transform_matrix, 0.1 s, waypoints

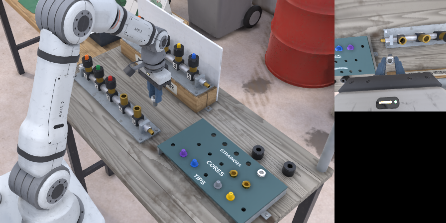R 506 167 152, 0 0 -100, -7 100 0, 23. Base. Camera -29 -668 1048, 41 59 -70, 82 -58 -1
matrix: -0.998 -0.068 -0.003 0.506 -0.068 0.998 -0.003 0.167 0.003 -0.002 -1.000 0.152; gripper: 0.023
base: 0.000 0.000 0.000

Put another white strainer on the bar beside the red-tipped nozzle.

matrix: -0.998 -0.068 -0.005 0.479 -0.068 0.998 0.006 0.238 0.004 0.007 -1.000 0.161; gripper: 0.000
base: 0.001 0.000 0.000
